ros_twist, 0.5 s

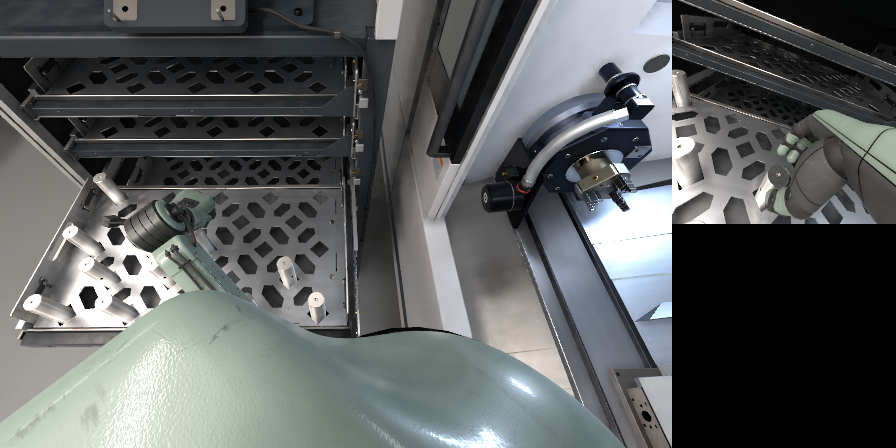R 117 598 158, -15 22 -96, 82 58 0, 53, tips 19 20 148, 31 92 150, 8 92 150, -13 48 80. Base. Head 45 57. Camera 79 50 811, 38 38 -84, 71 -71 0

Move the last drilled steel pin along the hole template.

twist: {linear: {x: 0.001, y: 0.002, z: -0.074}, angular: {x: 0.01, y: -0.01, z: 0.00}}
gripper: {position: 0.035}
thumb: {thumb_x: 0.000, thumb_y: 0.021, thumb_z: 0.000}
index: {index_x: 0.000, index_y: -0.020, index_z: 0.000}
middle: {middle_x: 0.000, middle_y: -0.023, middle_z: -0.001}
ring: {ring_x: 0.000, ring_y: 0.000, ring_z: 0.000}
cmd_vel: {linear: {x: 0.000, y: 0.000}, angular: {z: 0.000}}
head: {pan: 0.00, tilt: 0.00}
